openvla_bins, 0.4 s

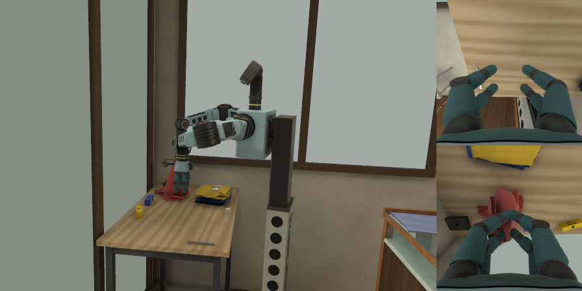R -223 92 1996, -5 99 16, -12 15 -98, 0, tips 18 -2 131, 19 7 133, -19 8 132, -19 -9 133. L -170 199 1559, -4 99 15, 11 -15 98, 39, tips 19 28 131, 19 -28 131, -19 -28 131, -19 28 131. Base. Camera 1450, 4 -99 -16

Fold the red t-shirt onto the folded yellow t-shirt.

128 128 128 128 128 128 0 128 128 128 128 128 128 128 128 128 128 128 128 128 128 128 128 128 128 91 128 128 128 128 128 128 128 128 128 128 128 128 128 128 128
